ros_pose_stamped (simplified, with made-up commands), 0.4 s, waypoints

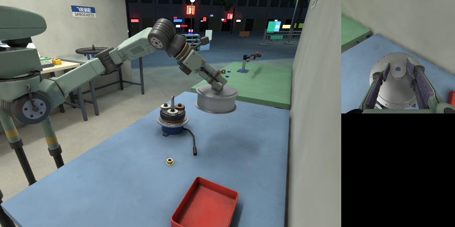R 837 235 1054, 73 30 -62, 38 -92 0, 41. Base. Camera 851 -433 1234, -24 87 -43, 96 26 0
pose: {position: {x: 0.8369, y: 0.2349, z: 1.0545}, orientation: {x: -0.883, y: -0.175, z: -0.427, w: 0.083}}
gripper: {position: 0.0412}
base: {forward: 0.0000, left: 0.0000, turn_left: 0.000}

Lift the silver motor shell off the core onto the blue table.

pose: {position: {x: 0.9094, y: 0.2127, z: 0.9543}, orientation: {x: -0.888, y: -0.138, z: -0.433, w: 0.065}}
gripper: {position: 0.0317}
